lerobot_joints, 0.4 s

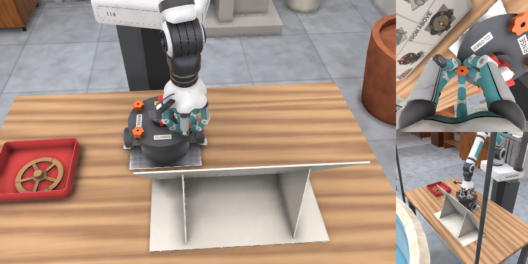R joints -30 26 118 0 35 -159, 458 230 136, 0 0 -100, -99 -15 0, 21, tips 0 -18 146, 18 -5 146, 11 15 146, -11 15 146, -18 -5 146. Torso joints 726. Camera 969 345 724, -64 -11 -76, -17 99 1
{"j1.pos": -29.8, "j2.pos": 25.9, "j3.pos": 118.4, "j4.pos": 0.2, "j5.pos": 35.4, "j6.pos": -159.1, "grip.pos": 13, "thumb_x.pos": 0.0, "thumb_y.pos": -18.1, "thumb_z.pos": 145.8, "index_x.pos": 18.2, "index_y.pos": -5.5, "index_z.pos": 146.0, "middle_x.pos": 11.3, "middle_y.pos": 14.7, "middle_z.pos": 146.3, "ring_x.pos": -11.1, "ring_y.pos": 14.5, "ring_z.pos": 145.7, "little_x.pos": -18.2, "little_y.pos": -5.3, "little_z.pos": 146.3, "t1.pos": 726.1}

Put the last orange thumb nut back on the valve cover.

{"j1.pos": -29.8, "j2.pos": 26.9, "j3.pos": 118.4, "j4.pos": 0.2, "j5.pos": 34.4, "j6.pos": -159.1, "grip.pos": 4, "thumb_x.pos": 0.0, "thumb_y.pos": 1.8, "thumb_z.pos": 133.9, "index_x.pos": -9.8, "index_y.pos": -0.3, "index_z.pos": 127.9, "middle_x.pos": -7.7, "middle_y.pos": -7.3, "middle_z.pos": 127.3, "ring_x.pos": 6.7, "ring_y.pos": -5.7, "ring_z.pos": 128.6, "little_x.pos": 10.8, "little_y.pos": -0.3, "little_z.pos": 127.3, "t1.pos": 726.1}
